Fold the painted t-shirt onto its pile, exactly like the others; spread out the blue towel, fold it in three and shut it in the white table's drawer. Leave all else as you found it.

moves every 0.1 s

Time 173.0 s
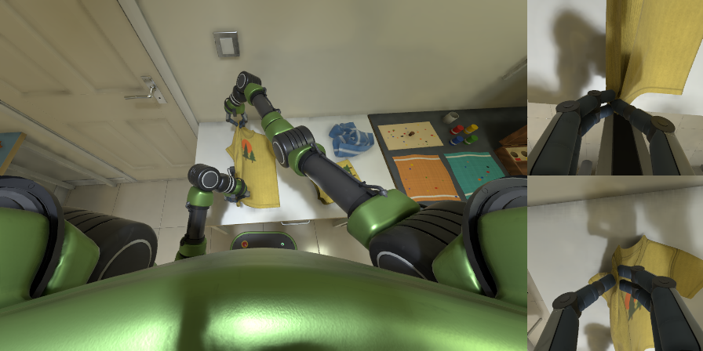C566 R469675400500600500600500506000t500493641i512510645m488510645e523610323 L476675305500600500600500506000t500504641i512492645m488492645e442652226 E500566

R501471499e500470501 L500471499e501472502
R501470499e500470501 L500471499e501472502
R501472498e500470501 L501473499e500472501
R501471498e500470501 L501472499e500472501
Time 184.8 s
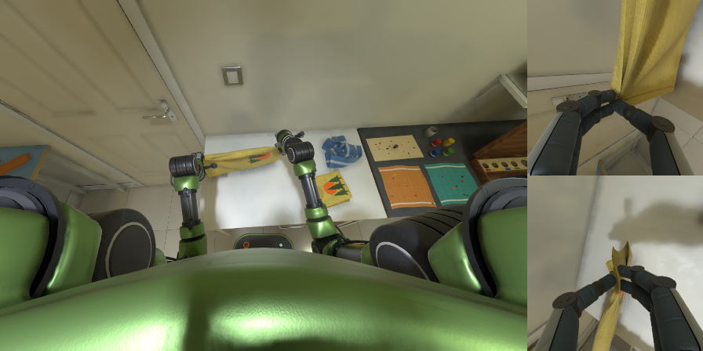C566 R522679371493591542547540421000t500493641i512510645m488510645e557655252 L429679351483560578512580441000t500504641i512493645m488492645e449653235 E500566

R507526469 L507526468495500499500
R507526470 L506525469495500499500
R506526470500501500500 L506525470494500499500
R506527471 L506526471494500499500
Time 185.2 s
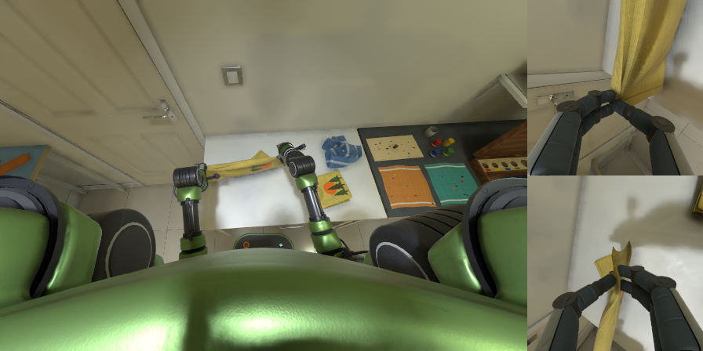C566 R524687363492591542546540421000t500493641i512510645m488510645e560654242 L431687343484564575513577438000t500504641i512493645m488492645e450652227 E500566

R506527471500501500500 L506527472494500499500
R506528471 L506527471493500499500
R506528470 L506527471493500499500
R506528470500501501500 L506528471493500498500
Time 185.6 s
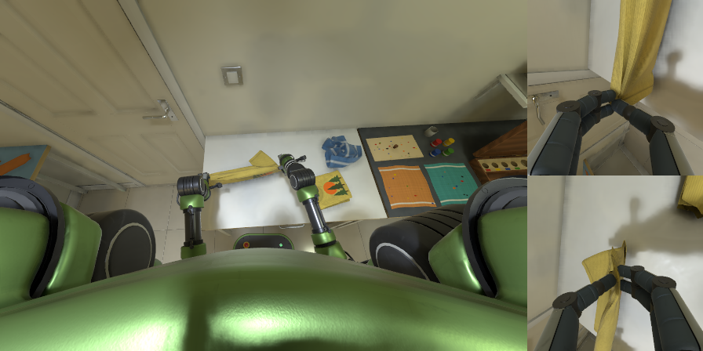C566 R525695354493591542545540420000t500493641i512510645m488510645e562653233 L433695334484569571514572432000t500504641i512493645m488492645e451650221 E500566

R506529470 L505528471493500498500
R506529471 L505528471493500498500
R506529471500501500500 L505528472493500499500
R506528472 L506528472493500499500
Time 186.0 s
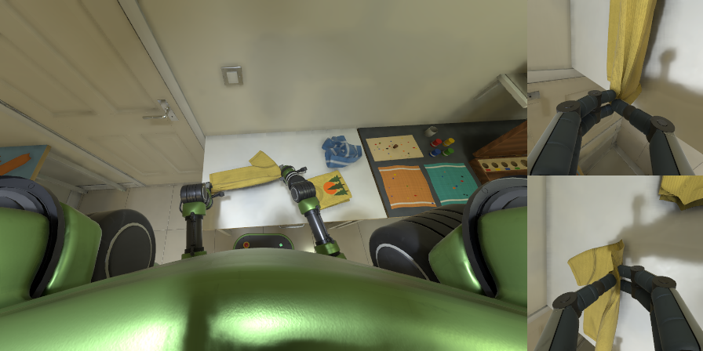C566 R528706344492591542544541420000t500493641i512510645m488510645e565651225 L435706324486575564516566426000t500504641i512493645m488492645e451648216 E500566

R506527473500501500500 L506527474493500499500
R506527474 L505526475493500498500
R505525476500501501500 L505525476493500498500
R505525477 L504523477493500498500
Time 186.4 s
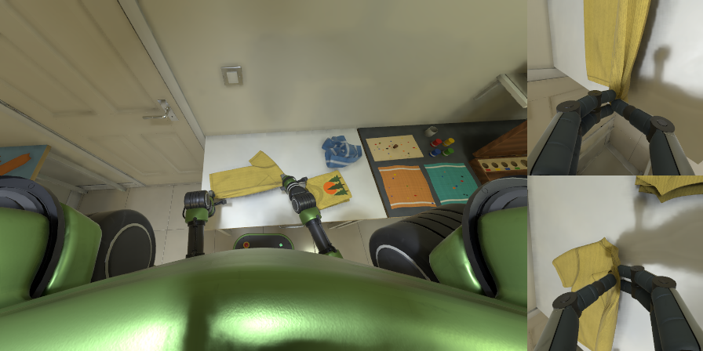C566 R529714336493591542543541419000t500493641i512510645m488510645e568649219 L436714316487580559517560422000t500503641i512493645m488492645e451647213 E500566

R504522479 L504522479493500499500
R505521479 L504521480494500499500
R504520481 L504520481494500499500
R504519482 L504518482495500499500
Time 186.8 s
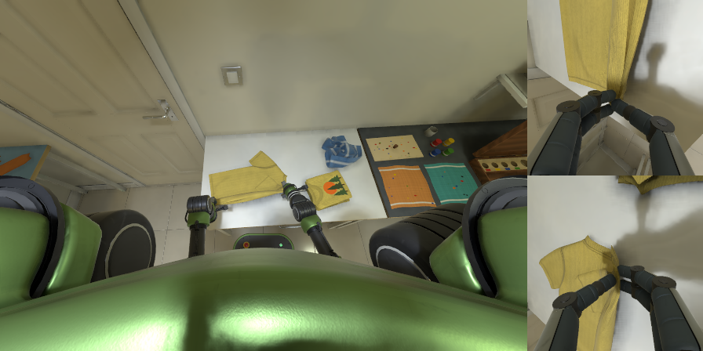C566 R531721329492591542543541419000t500493641i512510645m488510645e569647216 L438721310488584553517554418000t500503641i512493645m488492645e451646211 E500566

R503518483 L503517484495500499500
R503516485 L503516485495500499500
R502514487 L502514488495500499500
R502511490 L502511490496500499500i500516492
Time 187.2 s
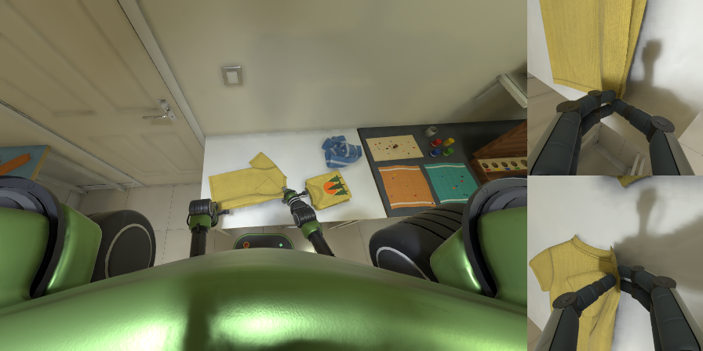C565 R532726325492591542543541419000t500493641i512510645m488510645e571646214 L439726305489586549518550415000t500503641i512493645m488492645e451646210 E500566

R502508492 L501508493497500499500
R501505495 L501505495
hold
hold
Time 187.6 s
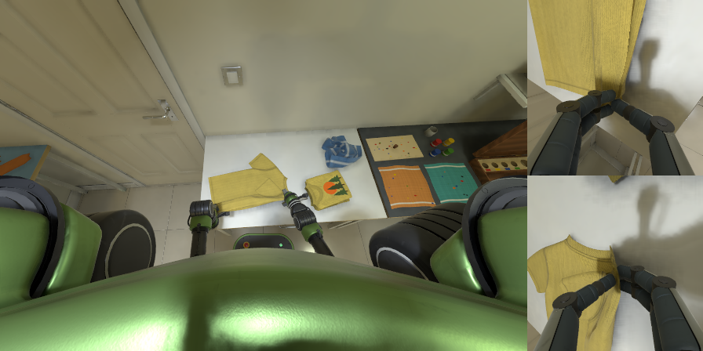C565 R532729323492591542543541419000t500493641i512510645m488510645e571646214 L439729303490588546518547414000t500503641i512493645m488492645e451646211 E500566

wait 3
R500500500
R500501501 L499500500
hold
hold
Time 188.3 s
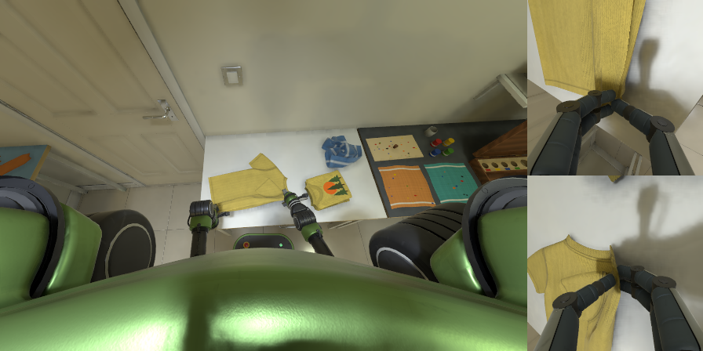C565 R532729323492591542543541419000t500493641i512510645m488510645e571646214 L439729303490588546518547414000t500503641i512493645m488492645e451646211 E500566

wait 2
Rt500510495i500490495m500490495 L500500500t500492496i500509496m500509495
Rt500495501i500502499m500503499 Lt500508502i500496500m500496499
Rt500485504i500511501m500511501 Lt500519505i500486502m500487502
Rt500482505i500513502m500513502 Lt500521505i500484502m500485502
Li500487502
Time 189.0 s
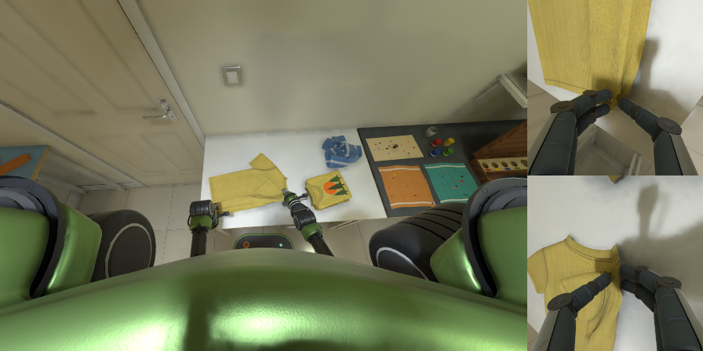C565 R532729323492591542543541419018t500482644i512517646m488517646e571646214 L439729303490588546518547414017t500518645i512483646m488483646e451646211 E500566

Rt500494501i500505501 Lt500506501i500494501m500494501
Rm500502500 Lm500498500
Rt500498500i500503500m500503500 Lt500503500i500497500m500497500
R500496498t500498500 L500496499
R500491497 L500491497t500502500
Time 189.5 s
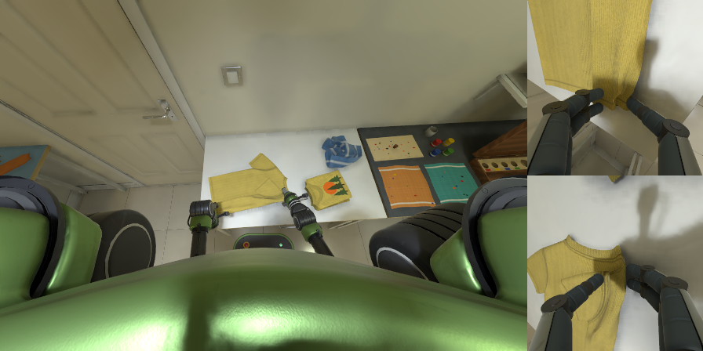C565 R532729323492591542542541419032t500475646i512524647m488524647e571646214 L439729303490588546518547414033t500526646i512476647m488476647e451646211 E500566

R501483494 L501483494
R502477492 L502477491
R502471490 L503472489
R502470490 L503471488
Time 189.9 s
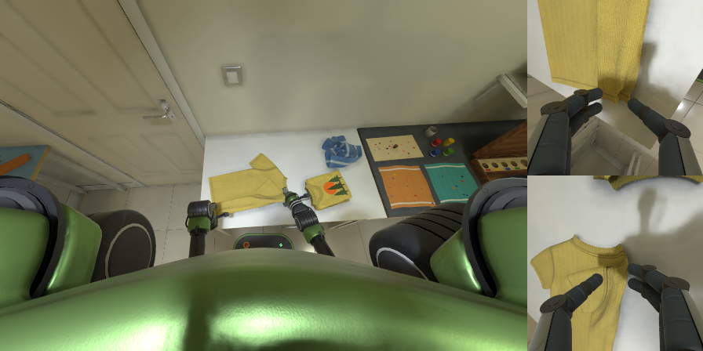C565 R533723321492591542543541419034t500474646i512525647m488525647e573644210 L439723300490588546518547414034t500526646i512475647m488475647e452644207 E500566

R502474492 L502475490
R502481493 L501481493
R501488496 L501488496
hold
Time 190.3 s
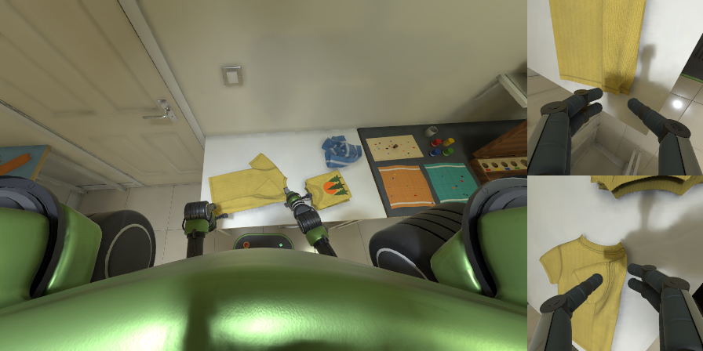C565 R533716318492591542543541419034t500474646i512525647m488525647e575641206 L440716298490588546518547414034t500526646i512475647m488475647e452642204 E500566

hold
L500500500
hold
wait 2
R498500503t500501500i500499500m500499500 L499500503t500499500i500501500m500501500
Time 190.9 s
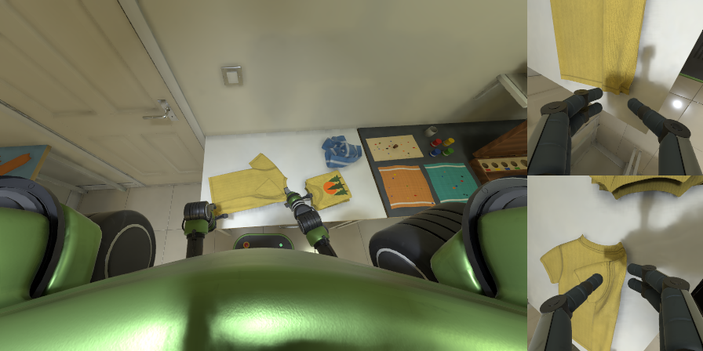C565 R533715318492591542543541419034t500474646i512525647m488525647e575641206 L440715298490588546518547414034t500526646i512475647m488475647e452642203 E500566

R496499506499499499500t500505499i500497499m500497499 L498500507499499499500t500495499i500504499m500504499
R493499513497498499500t500501500i500499500m500499500 L497500513499498499500t500499500i500501500m500501500
R490498520495497498500i500499500m500499500 L496500520499497498500i500501500m500501500
R487497529493495498500 L494501529498495498500t500501500
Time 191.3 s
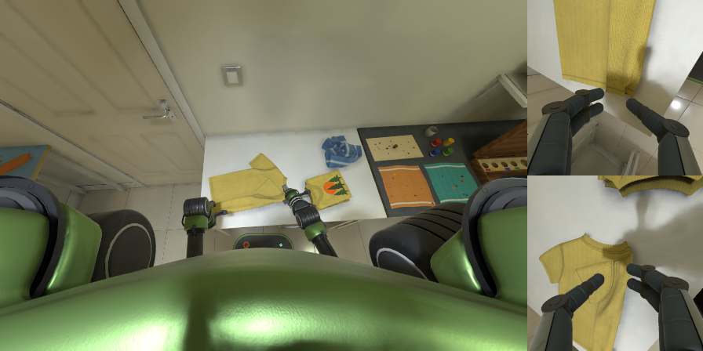C565 R531715322493592539545538419031t500476646i512524647m488524646e573643209 L439715302490589545521546414031t500524645i512476647m488476647e452644207 E500566

R483497536492494497500 L492502535498494497500
R481497541491493497500 L491503539498493497500
R480497544491492496500 L491503540498493496500
R479498545490492496500 L491503540497493496500
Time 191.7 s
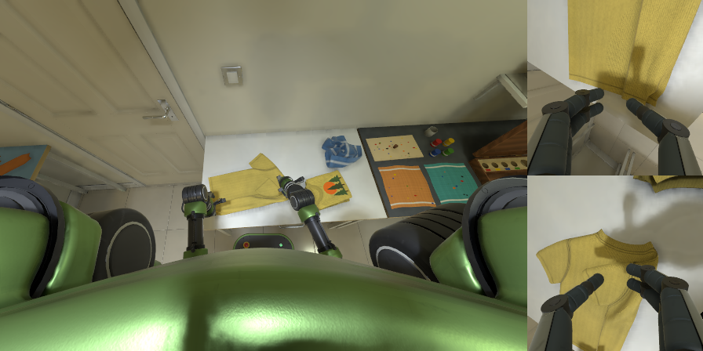C566 R526715333493595530551529419031t500475646i512524647m488524647e567649222 L437716312490590543528544414031t500524645i512476647m488476647e452649219 E500566

R478498546490492496500 L492503538497493496500
R478499546491494497500 L492503536496493497500
R478500546492497498500 L492504534495493497500
R478502546492500499500 L492505533494493496500
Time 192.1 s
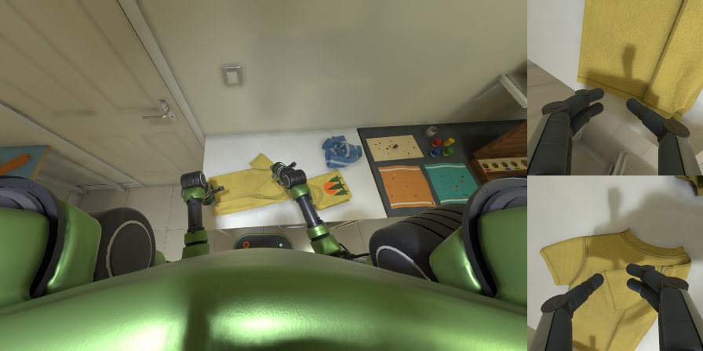C566 R519715347495598520558519421031t500475646i512524647m488524647e561654240 L434717323490592538536539415031t500524645i512476647m488476647e450653233 E500566

R477503546493501499500 L492506532493493496500
R477506546493502499500 L492506531492493496500
R476508547494502498500 L493507530492493496500
R476511547494502498500 L493508529492493496500
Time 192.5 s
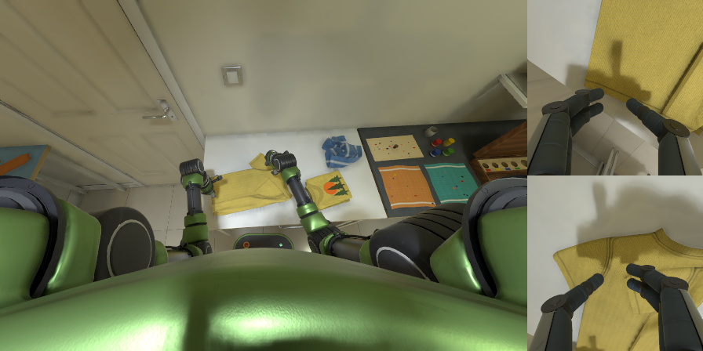C566 R511717363497599511556511418031t500475646i512524647m488524647e554654259 L432720334492595529545529415031t500524645i512476647m488476647e447655247 E500566

R476513547494502499500 L493509528493494496500
R476514547494502499500 L493510526493494496500
R476515546494503499500 L494510524493494496500
R478514542494502499500 L495509520493494497500
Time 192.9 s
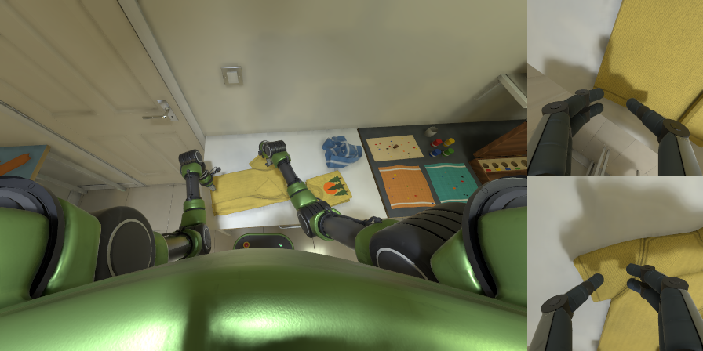C566 R505721376499600505555505416031t500475646i512524647m488524647e546649279 L430723342494598521551521417031t500524645i512476647m488476647e444654261 E500566

R482512535495502499500 L496508517494495498500
R487509525 L497506511496496498500
R492506516498501500500 L498504507
R496503508 L499501503499499499500
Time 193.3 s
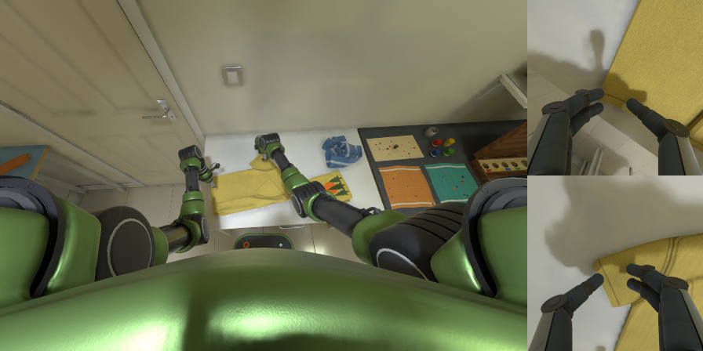C566 R499725386500600500553500415031t500475646i512524647m488524647e540642293 L429726346496599515555515418031t500524645i512476647m488476647e442652268 E500566

L500500501
R500499500
hold
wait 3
L501499498
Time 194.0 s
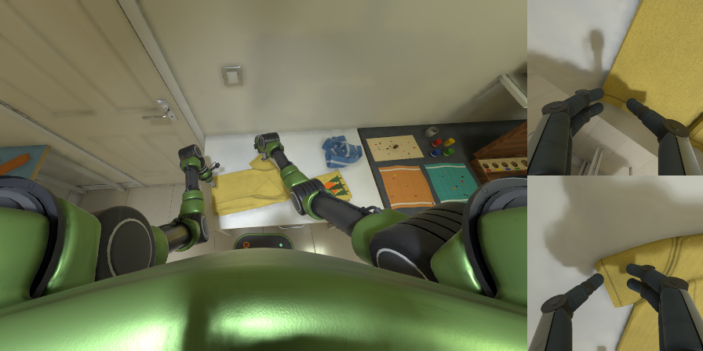C566 R499725387500600500553500415031t500475646i512524647m488524647e539641296 L428726347496599515555515418031t500524645i512476647m488476647e442652270 E500566

L501498498
hold
hold
L501499499
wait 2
R501500499 L501501499499499500500
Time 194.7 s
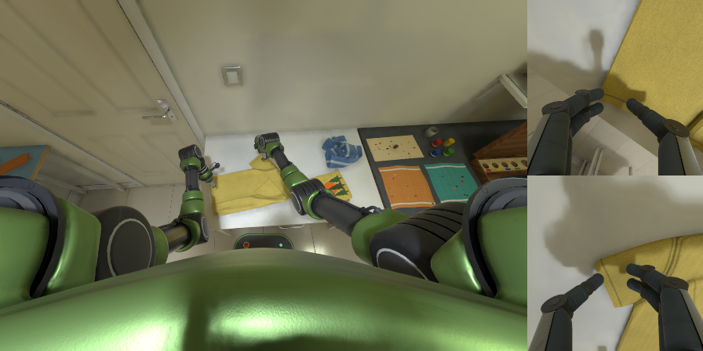C566 R499725386500600500553500415031t500475646i512524647m488524647e539641296 L429726346496599515555515418031t500524645i512476647m488476647e442652269 E500566

R501502499 L501502499498499500500
R502506499 L502505500496498499500
R502509499499500499500 L503508500495497499500
R502511499 L503510501493497498500
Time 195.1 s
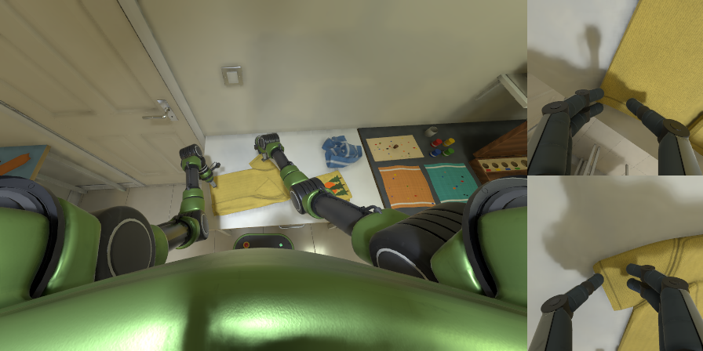C566 R499728386500600499553499415031t500475646i512524647m488524647e539640296 L429728346497599511557511419031t500524645i512476647m488476647e441652272 E500566

R501511500 L503510501493496498500
R501511499 L502509500493497498500
R501509499 L501508500495497499500
R501507499500500500500 L501507499496498500500
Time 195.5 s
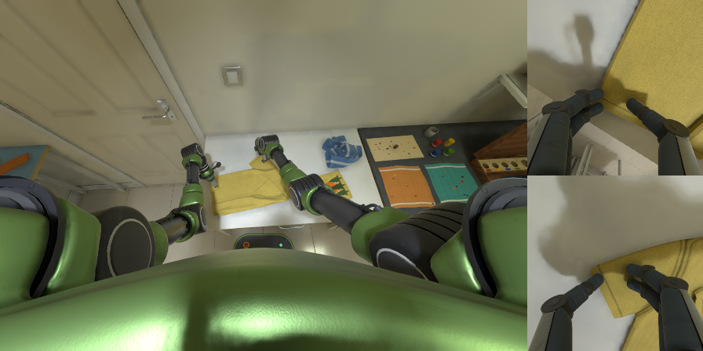C566 R499731386501600499553499415031t500475646i512524647m488524647e538638299 L430731346498600504560504420031t500524645i512476647m488476647e440650277 E500566

R501505499 L500505499
L501503499498499500500
R501502498 L501502499
R501502498
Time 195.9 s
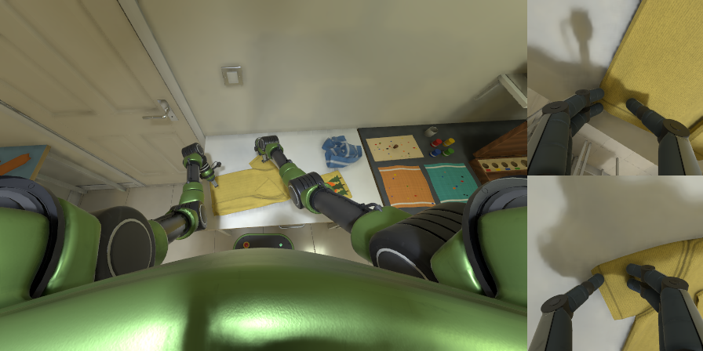C566 R499732387501600499553499415031t500476645i512524647m488524647e537638300 L430732347498600502561502421030t500524645i512477647m488476647e439649280 E500566

hold
Lt500501501
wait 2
R501502498498500499500
R501502498497500498500t500504500i500496500m500496500 L501501499501500500500t500497500i500504500m500505500
R502502497i500495500m500495500 L501501498t500495500i500505500
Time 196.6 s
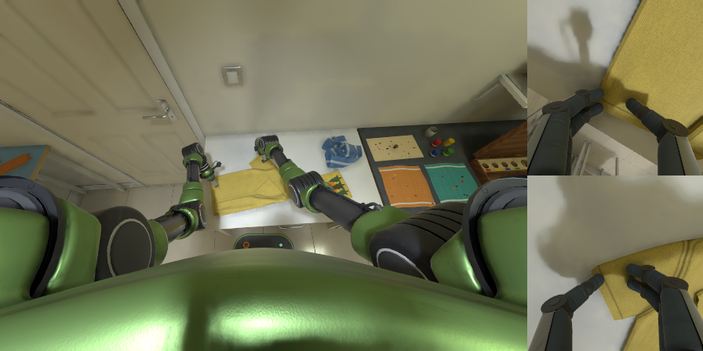C566 R499732387501600498553498415030t500476645i512523647m488523647e537637302 L430732347498600501561502421029t500523645i512477647m488477647e439649280 E500566

R502502496497500498500t500505500i500495500 L502501497i500505500m500505500
R503502494498500499500t500504500i500495500m500495500 L502501497501500501500t500495500i500505500m500505500
R504502493t500504500i500495500m500495500 L503501496t500495500i500505500m500505500
R504502493t500504500i500495500m500495500 L503501496i500505500m500505500
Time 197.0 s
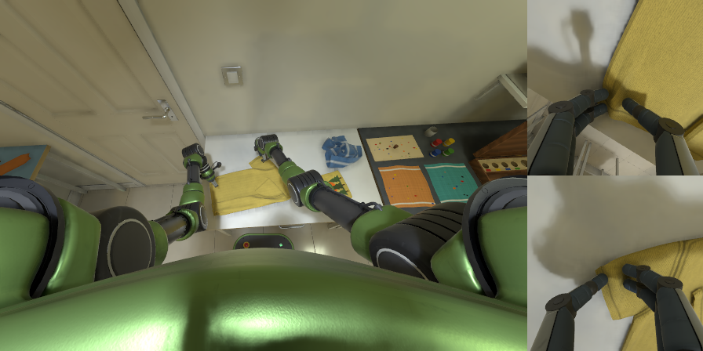C566 R499732387502600497553496415020t500481645i512518647m488518647e537637301 L430732346498600502561503421019t500519645i512482647m488482647e440650278 E500566

R504502493t500504501i500495500m500495500 L503501495t500496500i500505500m500505500
R504502494t500503501i500495500m500495500 L503501496t500496500i500505500m500505500
R504502494t500504501i500495500m500495500 L503501496t500496500i500505500m500505500
R504502494t500505500i500495500m500495500 L504501496t500496500i500505500m500505500
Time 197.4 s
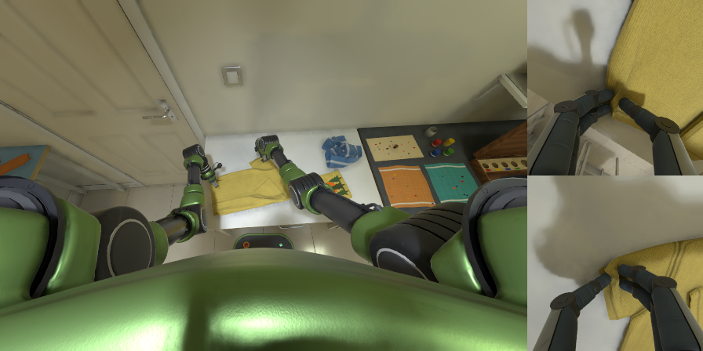C566 R500732386502600497553496415010t500486645i512513647m488513647e537638300 L431732345498600502561503421009t500514645i512488647m488487647e440650277 E500566

R503502493t500505500i500495500m500495500 L504501496t500496500i500505500m500505500
R503502494t500505500i500494500m500495500 L503501496t500496501i500505500m500505500
Rt500504500i500494500m500495500 Lt500496501i500505500m500505500
Rt500504500i500494500m500495500 Lt500495500i500506500m500506500
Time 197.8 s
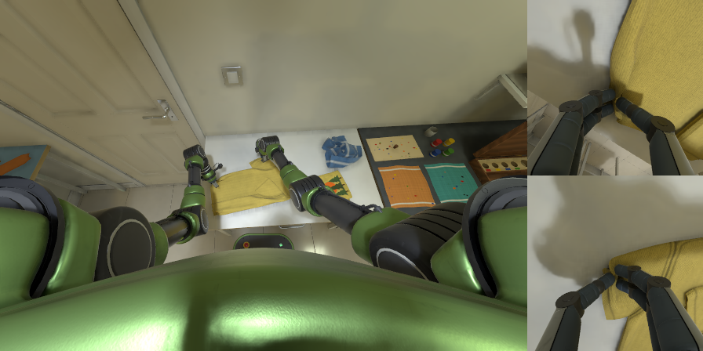C566 R501732385502600497553496415000t500491646i512507647m488507647e538639298 L431732345497600503561504421000t500509646i512492647m488492647e441651276 E500566

Rt500505500i500493499m500494499 Lt500494499i500507499m500506499
Rt500501499i500497498m500498499 Lt500499499i500505499m500508499
Rt500512495i500489495m500490496 Lt500487494i500511495m500510495
Rt500522488i500481490m500482491 Lt500478488i500519490m500518491
Rt500528483i500476487m500477487 Lt500470482i500524486m500522486
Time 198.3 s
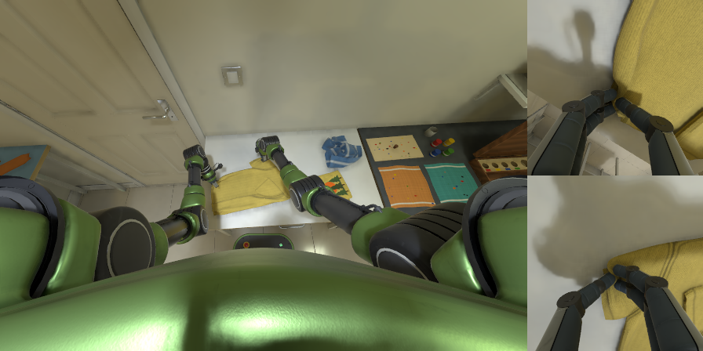C566 R501732385502600497553496415000t500492646i512505647m488504647e538639298 L431732344498600503561503421000t500508646i512494648m488495647e441651276 E500566

Rm500478488
Lt500472483
Lm500521488
hold
R501500497 L501500498501500500500
R502498496500500500500 L501499498502501500500
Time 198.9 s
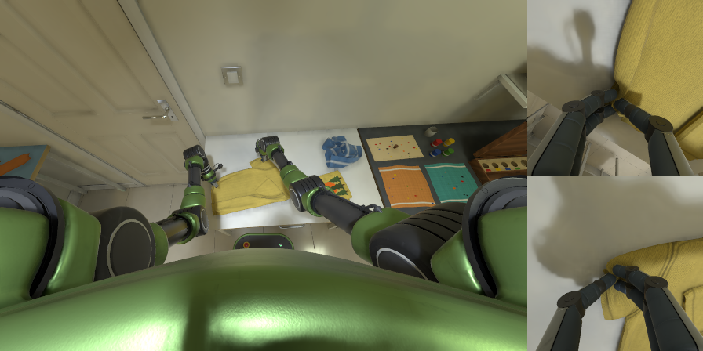C566 R501732384502600496553496415000t500493645i512505647m488504647e538639298 L432732344498600503561504421000t500507645i512495647m488495647e441651276 E500566

R502493494501500501500 L501496497505502501500
R502488493 L501492495508503502500
R502483492502500502500 L502489494510504502500i500523488
R503480491503500502500 L502487493511504502500
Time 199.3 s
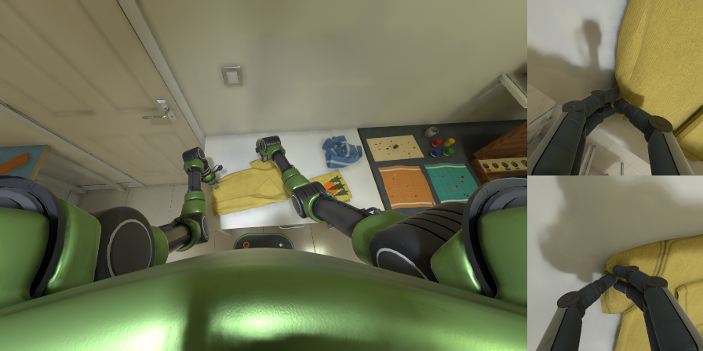C566 R501729382502600497553497415000t500493645i512505647m488504647e540642293 L432730343497600509559510420000t500507645i512495647m488495647e442652270 E500566

R503482492 L502488494510504502500
R503485493502500501500 L501490496508503502500
R501490496 L501493497
L501496498503501501500
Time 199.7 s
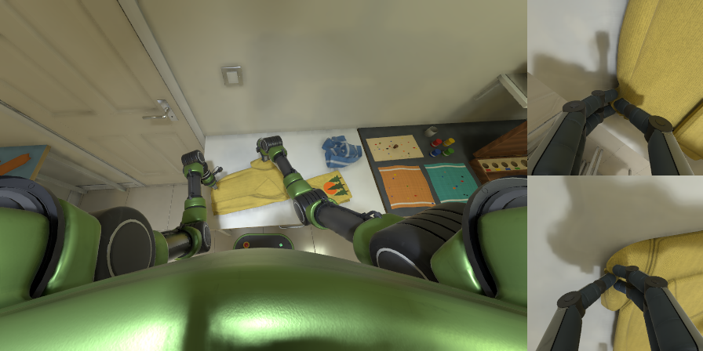C566 R502724381500600500553500415000t500493645i512505647m488504647e542645288 L432727342495598519556519419000t500507645i512495647m488495647e444654263 E500566

hold
hold
R501499498 L500500499
hold
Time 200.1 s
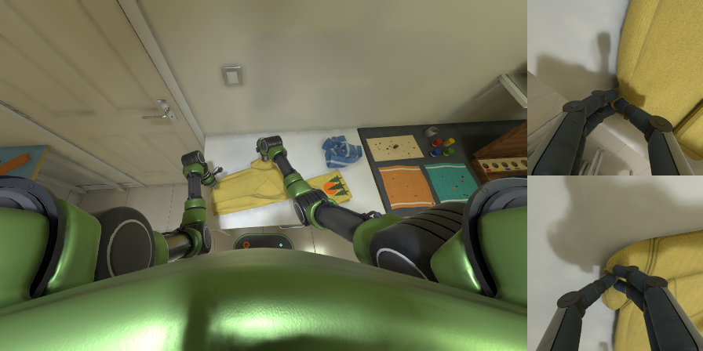C566 R502724381500600500553500415000t500493645i512505647m488504647e542645288 L432727342495598520555520419000t500507645i512495647m488495647e444654262 E500566

hold
hold
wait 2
R501498498 L501499499501501500500
R501496497501500500500 L501498498
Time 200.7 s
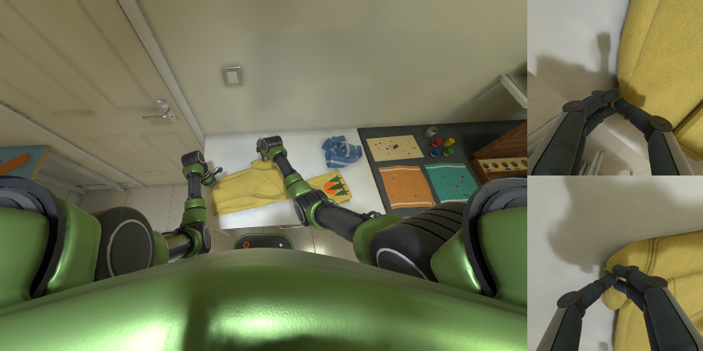C566 R502724380500600500553500415000t500493645i512505647m488504647e542646288 L432727342495598520555520419000t500507645i512495647m488495647e444654262 E500566

R502492493 L501496496503502501500
R502488490502500500500 L501495495505503502500
R504484486502500501500 L502493493507505504500
R505482481502500501500 L503492492509506504500
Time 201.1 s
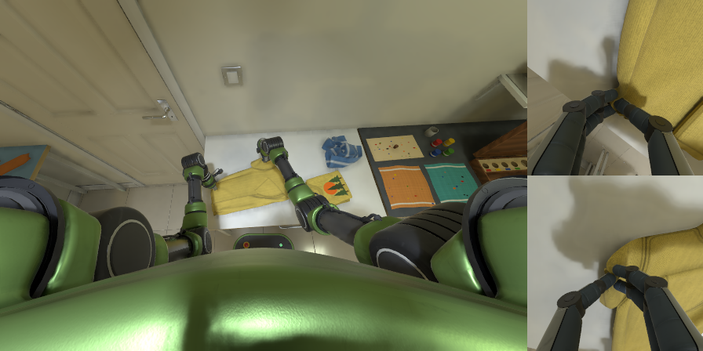C566 R503720377500600502553502415000t500493645i512505647m488504647e544647283 L432725341493596526552525418000t500507645i512495647m488495647e445654258 E500566

R506481478502500501500 L503492490510507505500
R506481476503500501500 L503493490510507505500
R506483474503500501500 L503494490510507505500
R507484473504500501500 L503495490510507505500
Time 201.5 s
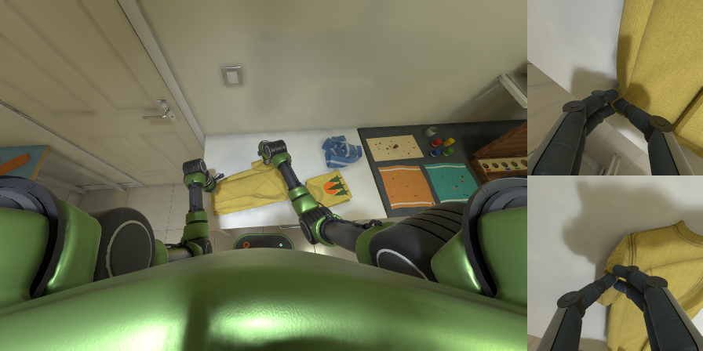C566 R504715372499600505553505415000t500493645i512505647m488504647e547651274 L433723339491593535545535418000t500506645i512495647m488495647e447655250 E500566

R507486471504500501500 L502495489510507506500
R508487469505499501500 L503495489511507506500
R508489467506499501500 L502496489511506506500
R509490465506499501500 L503496489511506506500
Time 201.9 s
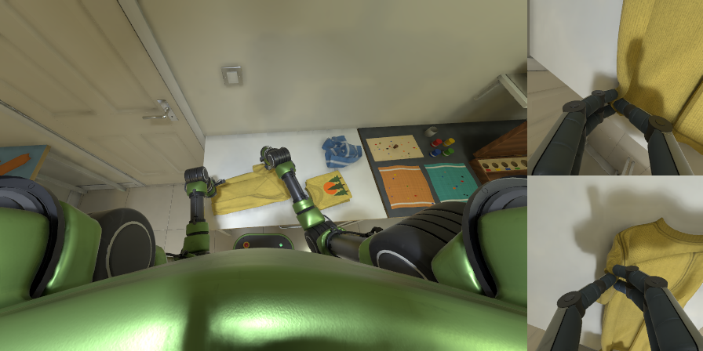C566 R507711361497599511554510416000t500493645i512505647m488504647e552654263 L434722336488587547535548420000t500506645i512495647m488495647e448654240 E500566

R508492465506499501500 L502497489510506507500
R508494466506499501500 L503498490510507507500
R508499467506499501500 L502499491509506506500t500474484
R508503468506499501500 L502501491508506506500
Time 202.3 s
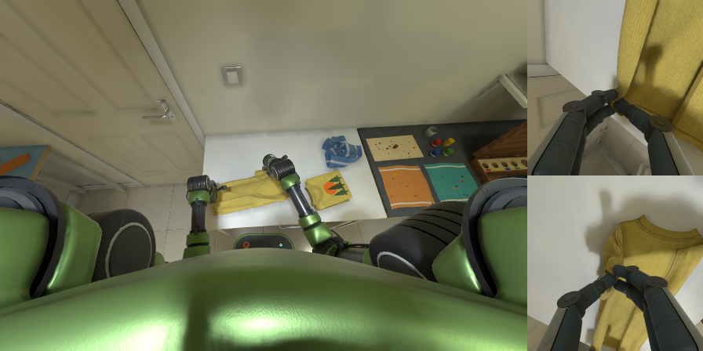C566 R509709351496598517554516418000t500493645i512505647m488504647e557655250 L434721333486581557526559423000t500506645i512495647m488495647e449653232 E500566

R508507468506498501500 L502502492508505505500
R508511468506498501500 L502503492507505505500
R508514469506498501500 L502504493507504505500
R507516471505498501500 L502504493506504505500
